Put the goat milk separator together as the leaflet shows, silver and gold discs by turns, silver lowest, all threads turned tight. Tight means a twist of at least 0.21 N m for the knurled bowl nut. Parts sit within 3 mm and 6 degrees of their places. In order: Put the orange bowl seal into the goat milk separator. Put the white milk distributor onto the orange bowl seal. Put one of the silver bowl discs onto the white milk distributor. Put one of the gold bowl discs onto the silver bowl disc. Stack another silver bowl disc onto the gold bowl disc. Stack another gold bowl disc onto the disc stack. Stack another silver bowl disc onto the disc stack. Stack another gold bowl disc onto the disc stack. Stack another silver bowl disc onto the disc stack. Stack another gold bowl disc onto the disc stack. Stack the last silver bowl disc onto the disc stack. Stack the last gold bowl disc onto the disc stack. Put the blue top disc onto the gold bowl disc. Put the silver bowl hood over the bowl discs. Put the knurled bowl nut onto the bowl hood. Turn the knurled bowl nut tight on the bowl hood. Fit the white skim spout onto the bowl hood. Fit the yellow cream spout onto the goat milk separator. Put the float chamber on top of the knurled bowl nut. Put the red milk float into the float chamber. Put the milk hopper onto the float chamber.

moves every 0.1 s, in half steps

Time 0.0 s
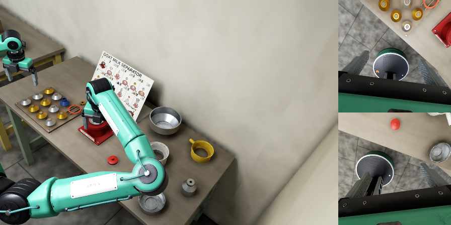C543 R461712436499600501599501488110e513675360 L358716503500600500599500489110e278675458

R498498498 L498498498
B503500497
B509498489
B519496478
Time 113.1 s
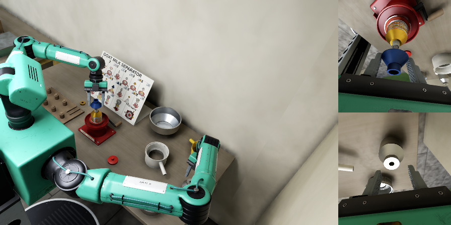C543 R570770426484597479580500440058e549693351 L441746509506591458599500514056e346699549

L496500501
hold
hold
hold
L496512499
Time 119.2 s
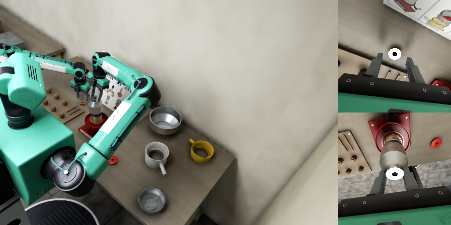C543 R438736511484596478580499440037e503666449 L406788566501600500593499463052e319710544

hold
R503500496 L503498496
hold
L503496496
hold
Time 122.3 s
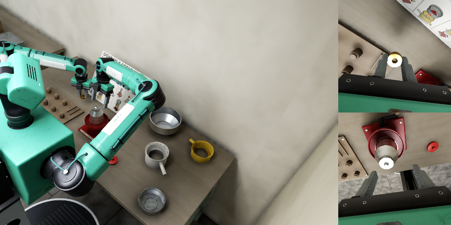C543 R446741507486597480579499439078e508668446 L412774557500600501599500484029e320706544

R614512447507502495500e577492429 L550392421500452500500e536466511
R617526442507504495500e577500425 L553398414498448500500e546464514
R619534442507504493500e574504422 L555404410498448500500e558462514
R617538442507504493500e570510418 L558412404500448500500e568460513
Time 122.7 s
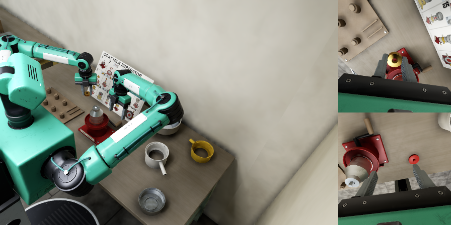C543 R471747496489598486577499437078e524666430 L423754539500600500598500521029e329699547

R617540442507504493500e564516417 L561422399500450500500e580460514
R617542442509504493500e559520415 L565432395500452500500e590460510
R616544444509504493500e555522416 L565456395500454500500e596466505
R616546444509504493500e549524417 L559480399500460500500e595476501
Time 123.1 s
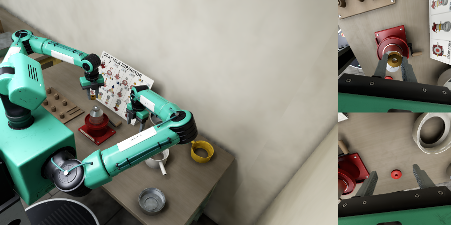C543 R496756485494600493575500434078e537670411 L436742518500600501585500552029e347690549

R614548445507504493500e544528418 L541506430498472500500e569492501
R612548445507502493500e538532418 L519522463498484500500
R604548450507502493500e530532425 L505520489500492498500
R593546455505502493500
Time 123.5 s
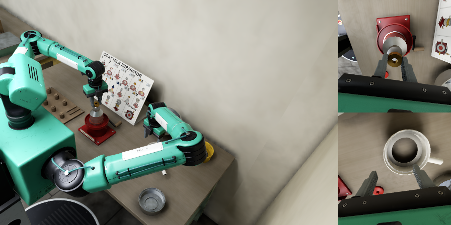C543 R520767474498600499574500433078e546676393 L441745511500600500579500561029e357689549

R568536467503502496500e520540455
R542526478502502498500e516540470 L498498498
R519512491502502498500e510530485
Re504512497
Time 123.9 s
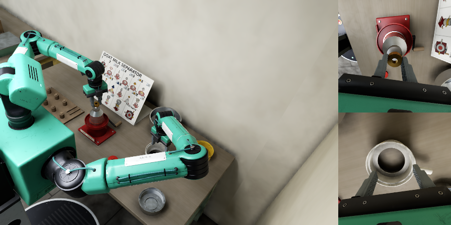C543 R528772470500600500573500432078e549683385 L441745510500600500579500561029e356689549

hold
R496498499
hold
hold
R498498500 L498500500
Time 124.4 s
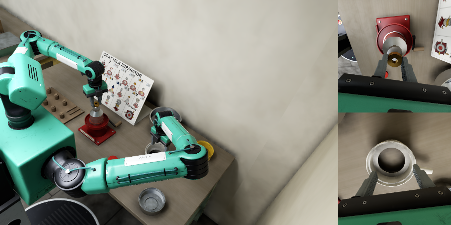C543 R528772470500600500573500432078e549683385 L441745510500600500579500561029e356689549

R496498501 L496500501
hold
hold
hold
L500500498
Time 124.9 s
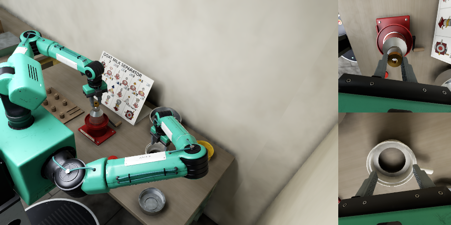C543 R528772470500600500573500432078e549683385 L441746511500600500579500561029e356690549

L499502496
L499504496
L500506498
L498508500
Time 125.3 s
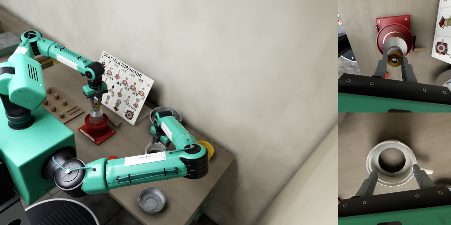C543 R528772470500600500573500432078e549683385 L441747510500600500579500561029e357690549

L498506498
L498504498
hold
L500502498
hold
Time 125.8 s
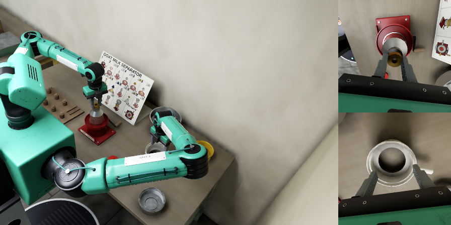C543 R528772470500600500573500432078e549683385 L441748511500600501579500561029e357691549

hold
L500502498498530500500
L500502498498562500500
L500502498500588498500
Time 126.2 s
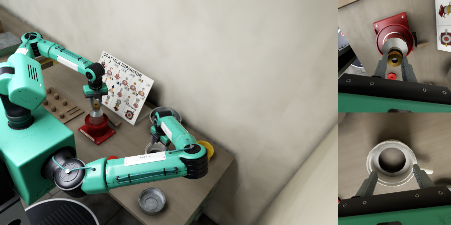C543 R528772470500600500573500432078e549683385 L441748510499600500593501536029e357692549

L500498498500604498500e502508500
L500498498500614500500
L502498498500616500500
L502496498500616498500e500510502
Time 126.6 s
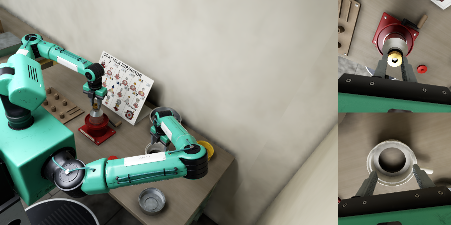C543 R528772470500600500573500432078e549683385 L440748510500600500590500457029e357694549

L502496498500616498500
L502496498500616500500
L504496497500616500500
L504496497500616498500e506508499
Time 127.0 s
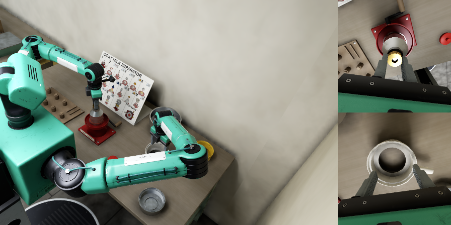C543 R528772470500600500573500432078e549683385 L440748511499600500529500404029e357696550

L504496497500616498500
R500498498 L503496496500616498500
L503496496498616498500e506508499
L503496496498616498500
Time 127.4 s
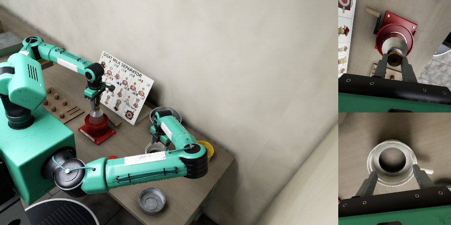C543 R528772471500600500573500432078e549683385 L440748511499600500448500414029e357698550

L503496494498616498500
L503496494500616498500
L503496494500616498500e506504499
L503496494498616500500
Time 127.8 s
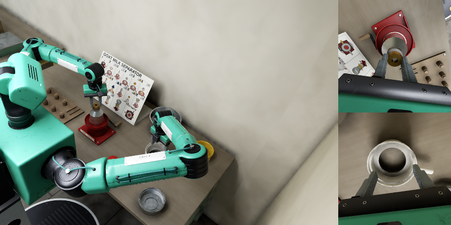C543 R528772471500600500573500432078e549683385 L440748511500600500402500481029e357700550

L503496494498616500500
L501496494498616500500
L501496492498616498500e504508499
L501496494498616498500e502504500
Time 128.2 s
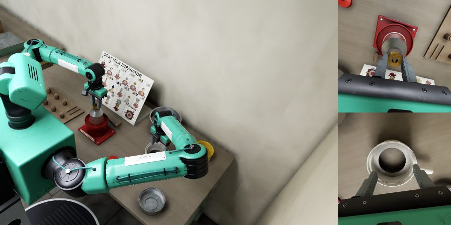C543 R528772470500600500573500432078e549683385 L441748511500600500420500560029e357701550

L501494494498616500500
L499494494500616500500
L499494494498612498500
L499494494498598498500e500504500
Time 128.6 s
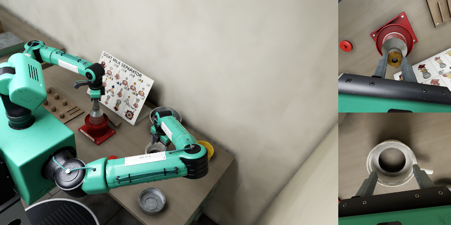C543 R528772470500600500573500432078e549683385 L441749511500600500488500599029e358703550

L499494494500578500500
L499494496500546500500
hold
hold
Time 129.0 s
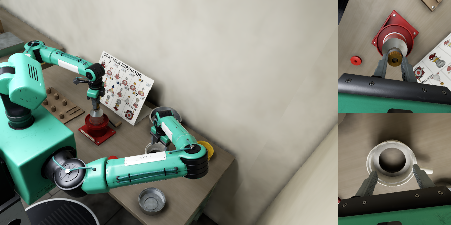C543 R528772470500600500573500432078e549683385 L441749511500600500516500599029e358703550

hold
L498498498500500500500
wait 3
L498498498500500500510
hold
hold
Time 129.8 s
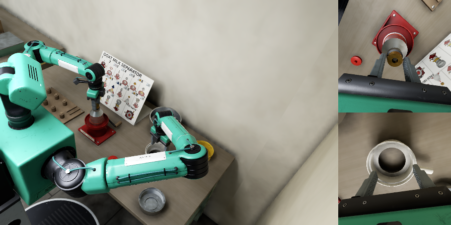C543 R528772470500600500573500432078e549683385 L441748511499600500516500599039e358703550

hold
L500498498500484500500
L499496496500442500500
L499496496500404498500
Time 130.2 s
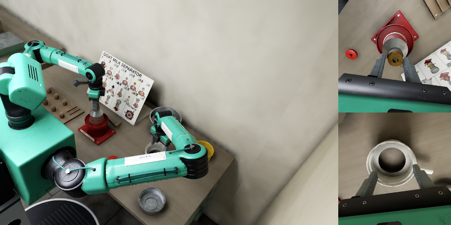C543 R528772470500600500573500432078e549683385 L441748510499600500489500599039e358703550

L498496498500388498500e500492498
L498498500500386500500
L498498500500384500500
L500498498500384500500
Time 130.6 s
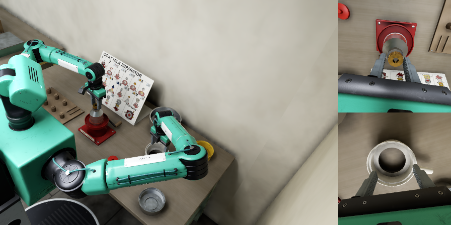C543 R528772470500600500573500432078e549684385 L441748511500600500419500558039e357702550

L498500498500386500500e502494500
L498498498500386500500
L498498498500386500500e498488500
L498500498500384500500
